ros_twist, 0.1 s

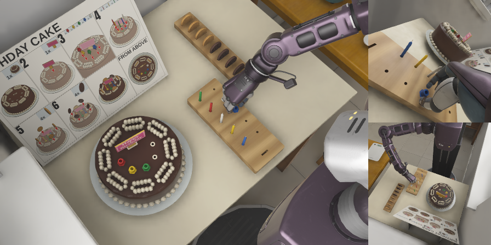R 365 -204 40, 1 3 -100, 20 98 3, 11, tips 13 23 104, 13 57 105, 5 37 62, -9 34 56, -18 32 50. Base. Camera 140 213 991, 28 -28 -92, -72 -70 -1

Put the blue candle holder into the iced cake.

twist: {linear: {x: -0.005, y: -0.003, z: -0.001}, angular: {x: 0.00, y: 0.00, z: 0.00}}
gripper: {position: 0.011}
thumb: {thumb_x: 0.000, thumb_y: 0.000, thumb_z: 0.000}
index: {index_x: 0.000, index_y: 0.000, index_z: 0.000}
middle: {middle_x: 0.000, middle_y: 0.000, middle_z: 0.000}
ring: {ring_x: 0.000, ring_y: 0.000, ring_z: 0.000}
little: {little_x: 0.000, little_y: 0.000, little_z: 0.000}
cmd_vel: {linear: {x: 0.000, y: 0.000}, angular: {z: 0.00}}
